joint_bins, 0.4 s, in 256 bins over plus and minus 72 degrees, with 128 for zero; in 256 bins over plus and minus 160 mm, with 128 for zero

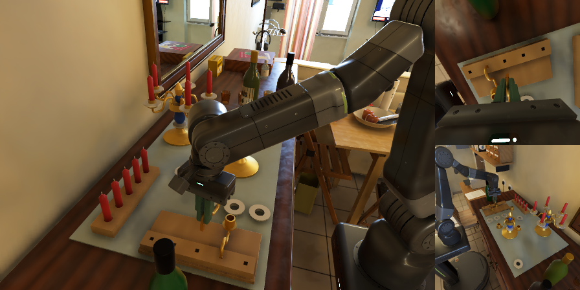R joints -21 28 86 2 64 -57, 520 118 106, 1 4 -100, 97 -23 0, 7. Torso joints 513. Base. Camera 408 521 563, 18 -82 -54, -97 -25 4

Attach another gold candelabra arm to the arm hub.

139 121 131 127 131 160 0 128 128 128 128
